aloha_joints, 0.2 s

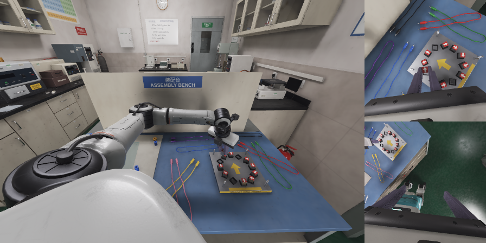R joints 150 32 -101 85 -39 115 -120, 335 -163 525, 0 0 -100, 0 -100 0, 128. L joints 70 54 -75 95 -117 75 49, 574 319 100, 36 5 -93, 13 -99 0, 19. Torso joints 404. Base. Head 54 32. Camera 123 72 575, 50 68 -53, 81 -59 0
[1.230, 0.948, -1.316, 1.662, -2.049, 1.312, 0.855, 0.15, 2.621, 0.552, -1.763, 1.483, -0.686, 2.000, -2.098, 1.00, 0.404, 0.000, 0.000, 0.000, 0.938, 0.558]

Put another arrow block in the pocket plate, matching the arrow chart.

[1.265, 0.792, -1.309, 1.413, -2.014, 1.261, 0.633, 0.00, 2.621, 0.553, -1.763, 1.483, -0.685, 2.000, -2.098, 1.00, 0.404, 0.000, 0.000, 0.000, 0.937, 0.558]
